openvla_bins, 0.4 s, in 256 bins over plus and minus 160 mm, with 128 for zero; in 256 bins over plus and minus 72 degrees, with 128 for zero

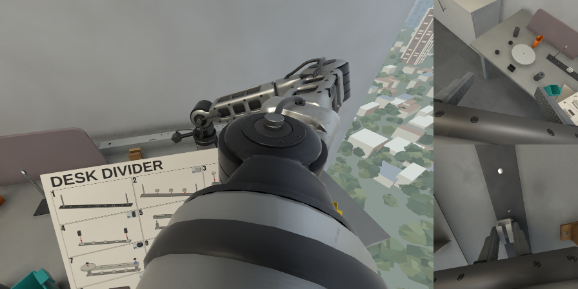R -36 81 636, 0 79 62, -26 -60 76, 23. L -482 232 -92, -51 24 83, 71 -44 56, 110. Base. Head -75 38. Camera 1252, 0 -79 -62

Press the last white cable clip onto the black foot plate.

115 131 138 128 128 128 31 128 128 128 128 128 128 255 128 128 128 128 128
